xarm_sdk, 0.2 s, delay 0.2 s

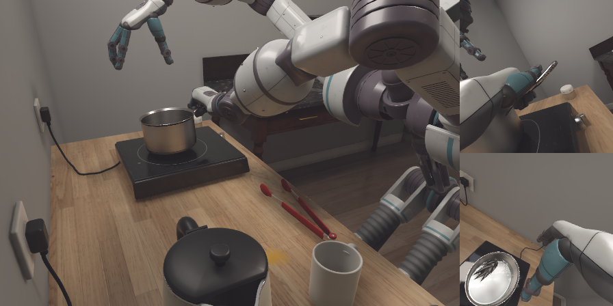R 742 -368 322, 0 0 -100, 100 0 0, 119, tips 21 -14 152, 30 130 154, 6 130 155. L 588 -363 126, 9 -59 -80, -26 76 -59, 0, tips 80 -121 95, 32 -57 100, 7 -51 90. Camera 937 610 489, -38 -82 -43, -90 43 -1
right.set_servo_cartesian([742.0, -368.3, 321.9, -180.0, 0.0, 90.0])
right.set_gripper_position(850)
right.move_thumb(21.3, -13.6, 151.9)
right.move_index(30.0, 129.6, 153.6)
right.move_middle(5.7, 130.3, 154.5)
left.set_servo_cartesian([587.6, -362.9, 126.4, -143.6, -4.8, -164.9])
left.set_gripper_position(0)
left.move_thumb(79.7, -121.5, 95.3)
left.move_index(31.6, -57.5, 99.9)
left.move_middle(7.5, -51.0, 90.3)

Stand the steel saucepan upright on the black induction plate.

right.set_servo_cartesian([741.2, -368.0, 322.5, -180.0, 0.0, 90.0])
right.move_index(30.0, 129.5, 153.6)
right.move_middle(5.7, 130.2, 154.5)
left.set_servo_cartesian([587.8, -362.0, 129.2, -144.3, -2.4, -164.9])
left.move_thumb(83.3, -117.9, 97.9)
left.move_index(31.8, -58.3, 98.6)
left.move_middle(7.3, -53.0, 87.4)
